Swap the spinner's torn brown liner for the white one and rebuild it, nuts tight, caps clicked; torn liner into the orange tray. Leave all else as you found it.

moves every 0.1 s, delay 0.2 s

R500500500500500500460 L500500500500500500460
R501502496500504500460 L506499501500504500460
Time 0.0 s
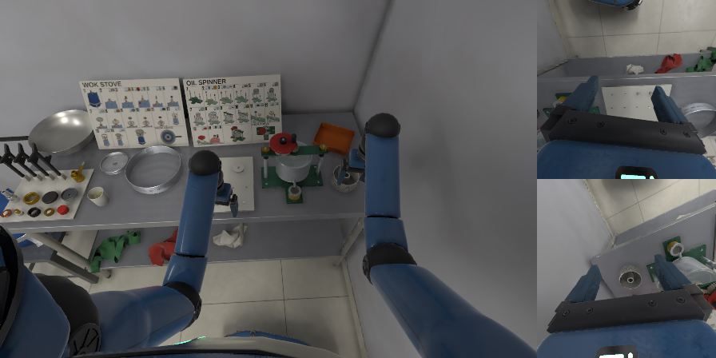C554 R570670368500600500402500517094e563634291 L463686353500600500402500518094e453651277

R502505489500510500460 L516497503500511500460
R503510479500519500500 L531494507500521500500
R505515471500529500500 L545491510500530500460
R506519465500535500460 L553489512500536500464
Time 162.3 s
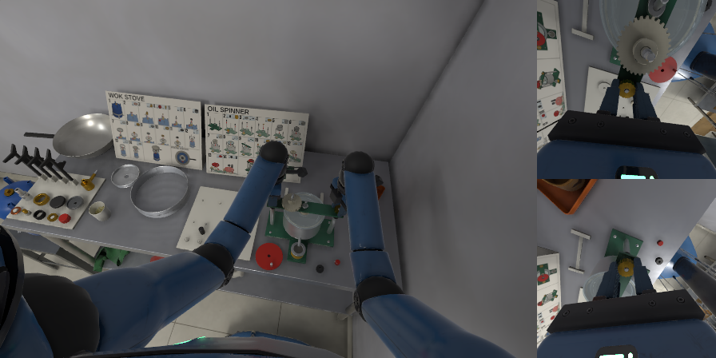C554 R560692356500600500528500404027e558643277 L506692366500600501485501401027e471642295

R500501500501555500500 L501500499500555500500
R500501500500555500500 L501500499500555500500
R500501499500555500500 L501500499500555500500
R500501499501556500500 L500500498500555500500
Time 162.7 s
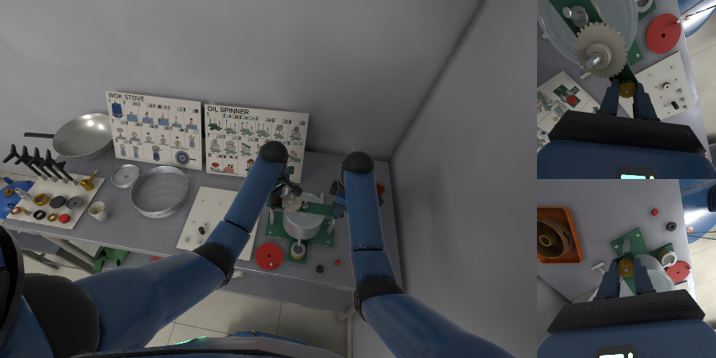C554 R560692356500600500446500416027e558643277 L506692366500600501416501446027e471642295

R500500499500556500500 L500500498500555500500
R500500499500555500500 L500500498500555500500
R500500499501555500500 L500500498500555500500
R500500499500555500500 L500499498500554500500
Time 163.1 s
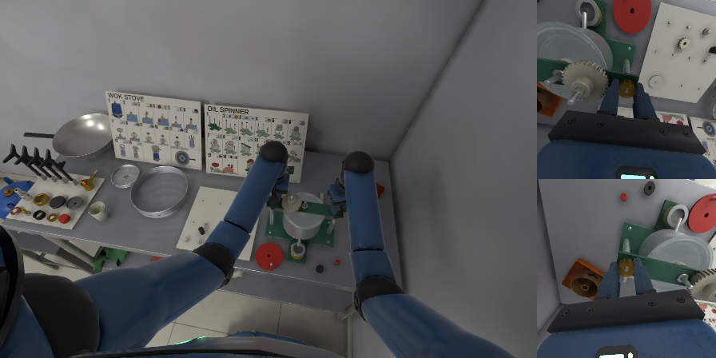C554 R559692356500600500401500485027e558643277 L506692366500600501404500528027e471642294

R500500499500555500500 L500499498500554500500
R500500499500554500500 L500499499500555500500
R500500499500554500500 L499499499500555500500
R499500499500555500500 L499499499500555500500
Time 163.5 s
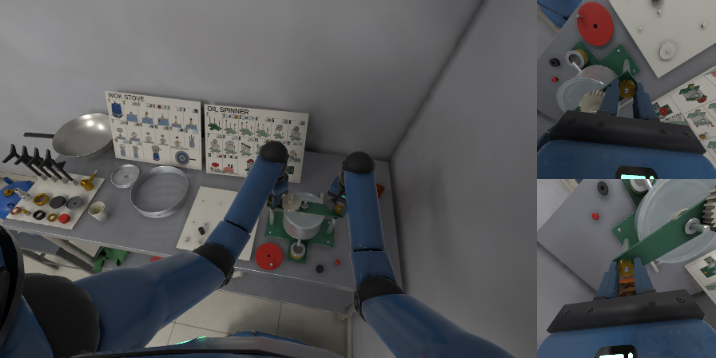C554 R560692356500600500423500564027e558643277 L506692366500600500457500590027e471642294

R499500499500555500500 L499499499500554501500
R499500499500555500500 L499499499500555500500
R499500499500555500500 L499499499500555500500
R499500500500555500500 L499499499500555500500
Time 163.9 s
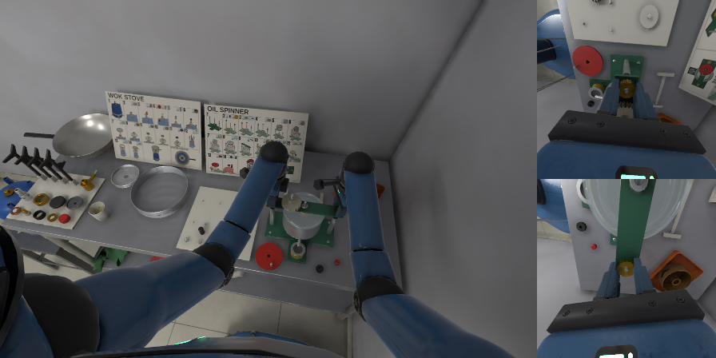C554 R559692356500600500497500600027e558643277 L506692366500600500539500592027e470642294

R499500500500554500500 L500499500500555500500
R499500500500554500500 L500499500500554500500
R499500500500551500500 L500499500500550500500
R499500500500532500500 L500499500500532500500
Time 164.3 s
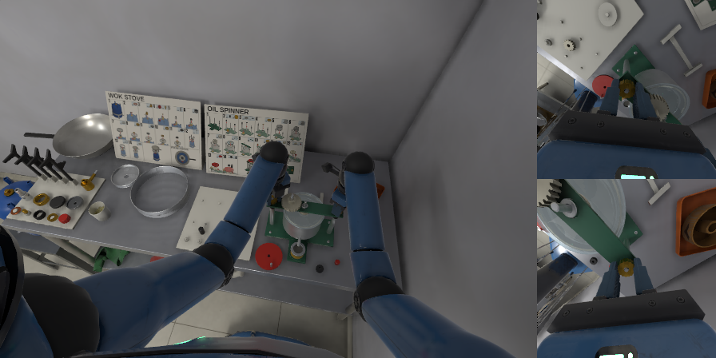C554 R560692356500600500573500569027e558643277 L506692366500600500595500532027e471642295

hold
hold
hold
R499500500500500500510 L500499500500500500510
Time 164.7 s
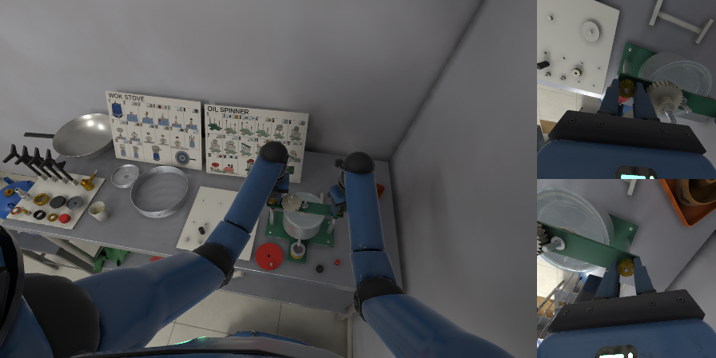C554 R560692356500600500593500536027e558644277 L506692366500600500600500494027e471642295

R499500500500500500509 L500499500500500500509
hold
hold
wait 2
R501499500500487500500 L500500499500487500500
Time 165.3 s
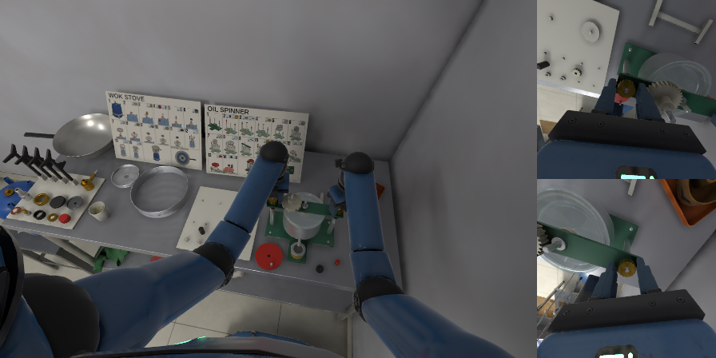C554 R559692356500600500593500536036e558644277 L506692366500600500600500494036e471642295

R501499500500465500500 L500500500500465500500
R500499500500450500500 L500500500500450500500
R500500500500446500500 L500499500500446500500
R500500500500445500500 L500499499500446500500
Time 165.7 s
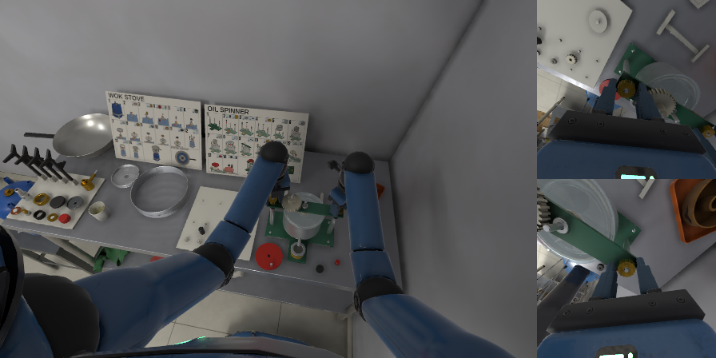C554 R560692356500600500575500566036e558643277 L506692366500600500596500529036e471642295

R500500499500445500500 L500500500500445500500
R500499499500446500500 L500500500500445500500
R500499500500445500500 L500499500500445500500
R500500500500445500500 L500500499500446500500
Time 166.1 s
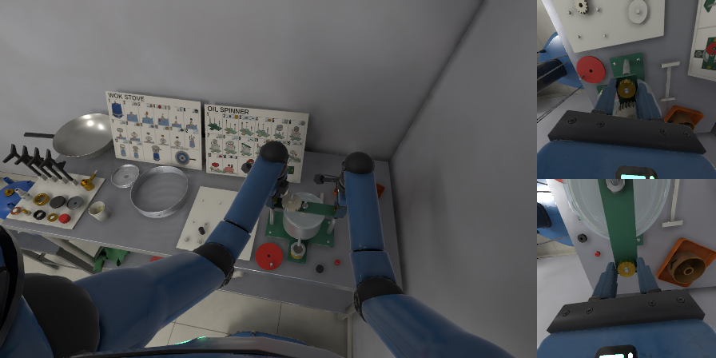C554 R560692356500600500500500600036e558643277 L506692366500600500542500591036e471642295

R500500500500446500500 L500500499500446500500
R500500500500446500500 L500500500500445500500
R500500500500445500500 L500500500500445500500
R500500499500445500500 L500499500500446500500
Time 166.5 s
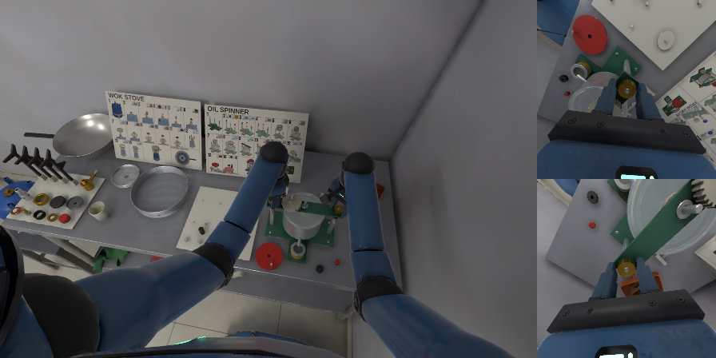C554 R560692356500600500425500566036e558644277 L506692366500600500460500592036e471642294

R500499499500446500500 L500499500500446500500
R500499500500445500500 L500500500500445500500
R500500500500445500500 L499500499500445500500
R500500500500446499500 L499499500500445500500
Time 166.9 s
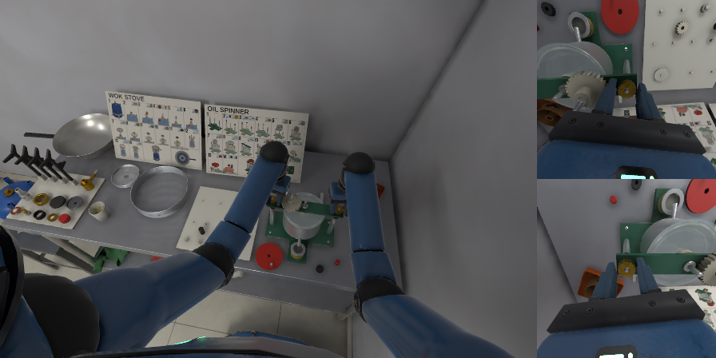C554 R560692356499600500401500488036e558644277 L506692366500600500405500531036e471642295

R499500500500446499500 L500500500500446500500
R499499500500445500500 L500500500500446500500
R500499500500445500500 L500499500500445500500
R500500500500446500500 L500499500500445500500
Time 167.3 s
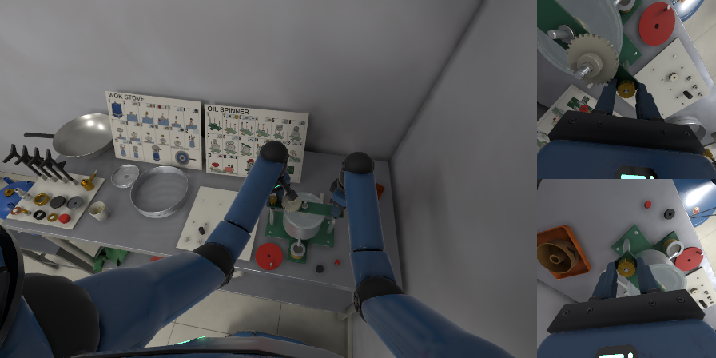C554 R559692356500600500443500418036e558643277 L506692366500600500414500449036e471642295

R500500499500445500500 L500500499500446500500
R500499499500445500500 L500500499501446500500
R500500500500446500500 L500500500501445500500
R500500500500446500500 L500500500500445500500
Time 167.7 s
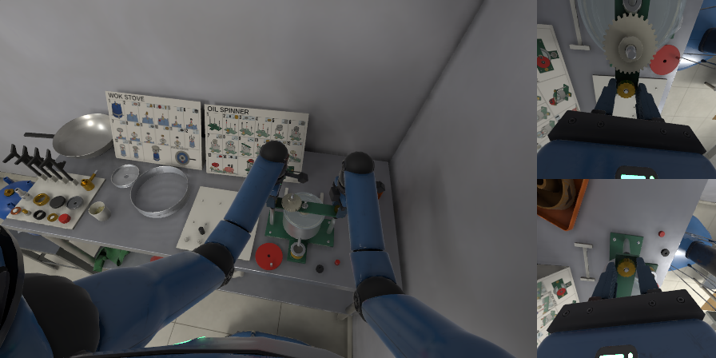C554 R559692356500600500524500403036e558643277 L506692366500600500481500402036e471642295

R500499500500445500500 L500499500500445500500
R500499500500458500500 L500499500500458500500
R500500500500481500500 L500500500500481500500
R500500500501495500500
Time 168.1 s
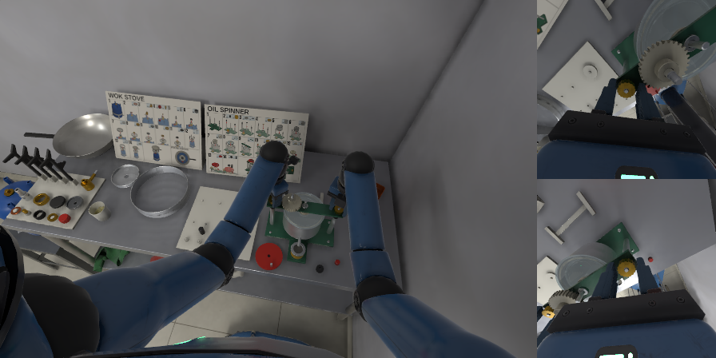C554 R560692356500600500587500451036e558643277 L506692366500600500559500419036e471642295

hold
hold
R500500499500501500464 L500499499500500500464
hold
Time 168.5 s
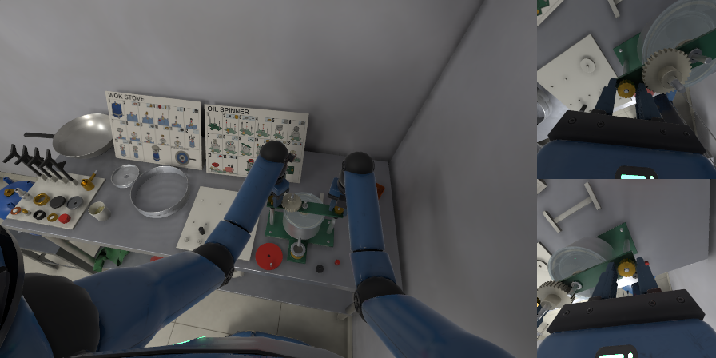C554 R560692356500600501592500460036e558644277 L506692366500600500566500425036e471642295

L500500500
hold
hold
hold
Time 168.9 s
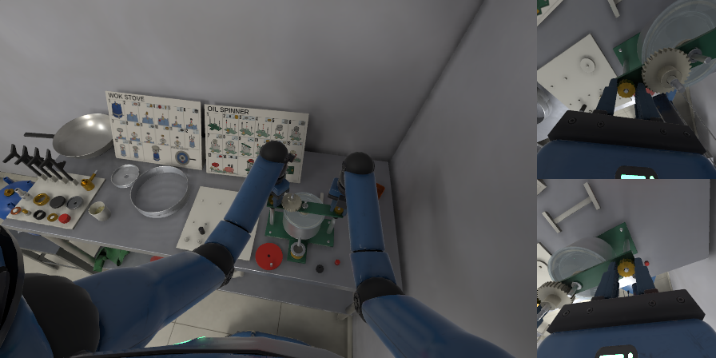C554 R560692356500600500591500459027e558644277 L506692366500600500566500425028e471642295

R500500500500512500500 L500500499500513500500
R500500500500535500500 L500500499500535500500
R500500500500550500500 L500500499500550500500
R500500500500554500500 L500500499500554500500
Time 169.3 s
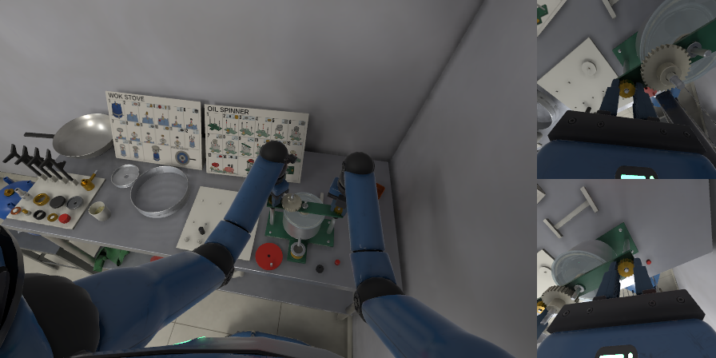C554 R560692356500600500584500446027e558644277 L506692366500600500554500416027e471642295

R500500500500554500500 L500500499500555500500
R500500500500554500500 L501500499500555500500
R500500500500555501500 L501500499500555500500
R500500500500555501500 L500500499499555500500
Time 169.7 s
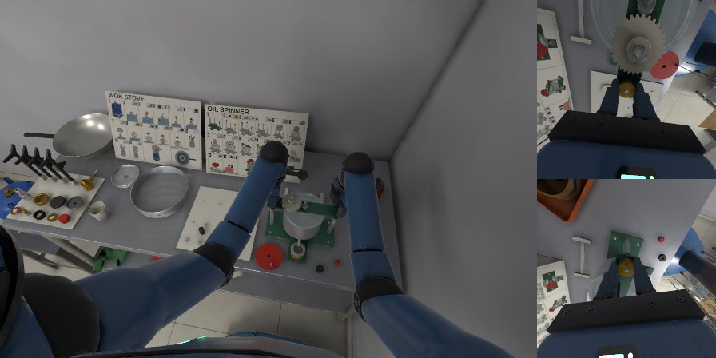C554 R560692356500600500517500401027e558644277 L506692366500600501474500404027e471642294

R500500500500555500500 L500500499499555500500
R500500500500555500500 L500500499500554500500
R500500500500555500500 L500500499499554500500
R500500499500554500500 L500500499499555500500
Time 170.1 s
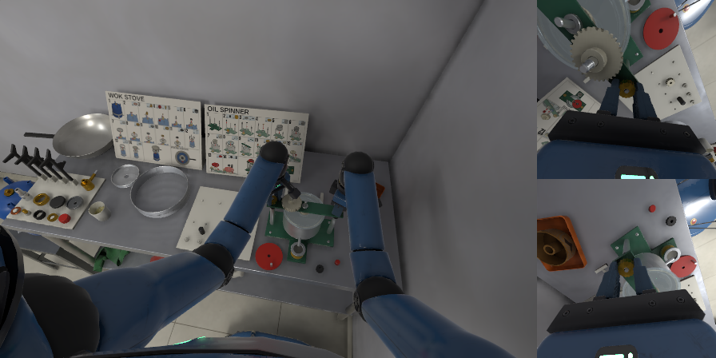C554 R560692356500600500437500422027e558643277 L506692366500600501410500456027e471642295

R500500499501554500500 L500500499500555500500
R500500499500555500500 L500500499500555500500
R500500499500555500500 L500500499499555500500
R500500499501555500500 L500500499500554501500
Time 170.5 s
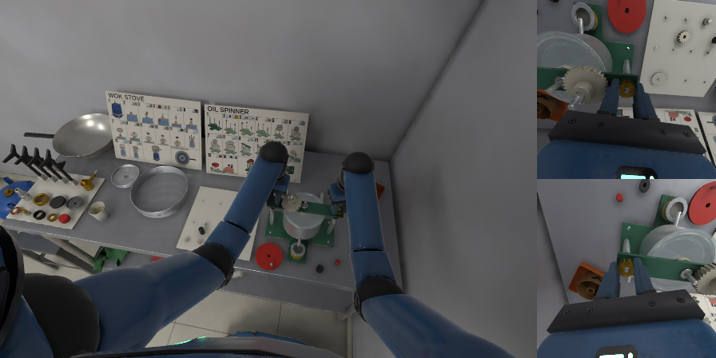C554 R560692356500600500400500495027e558643277 L506692366500600501407500538027e471642294

R500500499500555500500 L500500499500554500500
R500500499500554500500 L500500499500555500500
R500500500500554500500 L500500499500555500500
R500500500500555500500 L500500499500555500500
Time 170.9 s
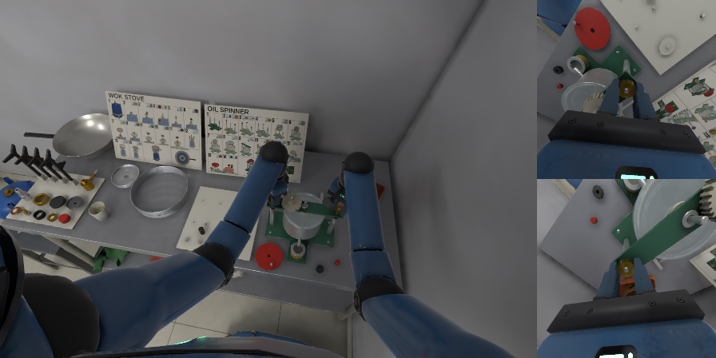C554 R560692356500600500430500572027e558643277 L506692366500600500466500594027e471642294

R500500500501555500500 L500500499500555500500
R500500500500555500500 L500500499500555501500
R500500500500555500500 L500500499500554500500
R500500500501555500500 L500500499500555500500
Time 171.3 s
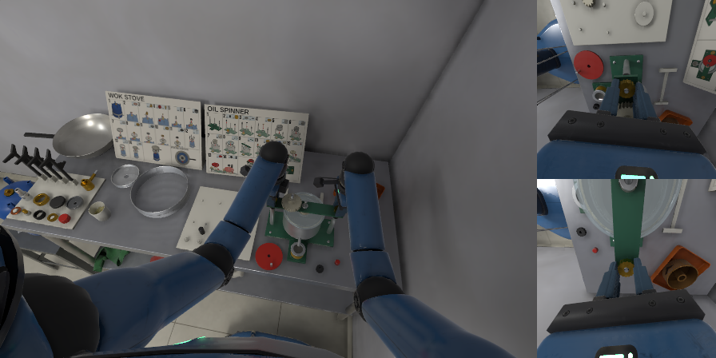C554 R560692356500600500507500600027e558643277 L506692366500600500549500587027e471642295

R500500500500554500500 L500500499500555500500
R500500500500554500500 L500500499500555500500
R500500500500542500500 L500500500500542500500
R500500500500520500500 L500500500500519500500
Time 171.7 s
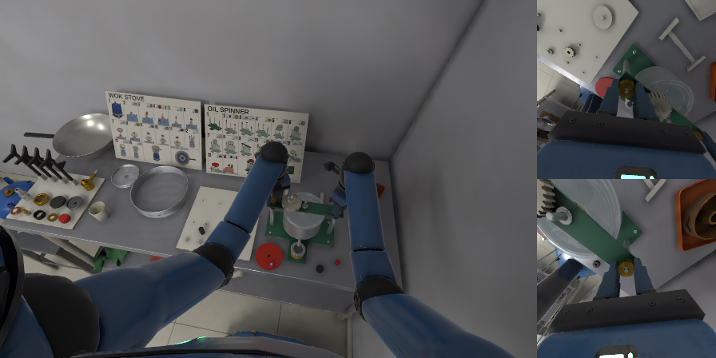C554 R560692356500600500579500561027e558643277 L506692366500600500598500522027e471642294

L500500500500505500500
hold
hold
hold
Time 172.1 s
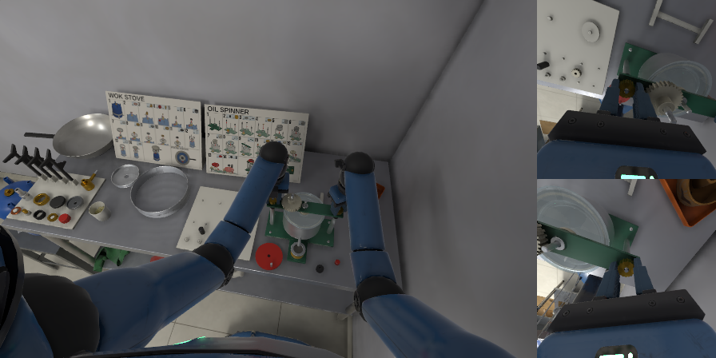C554 R560692356500600500593500536027e558643277 L506692366500600500600500493027e471642295

hold
hold
R499501500
hold
hold
R500500500
hold
hold
hold
R500500500500500500510 L500500500500500500510
R500500500500500500509 L500500500500500500509
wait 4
R500500500500492500500 L500499499500491500500
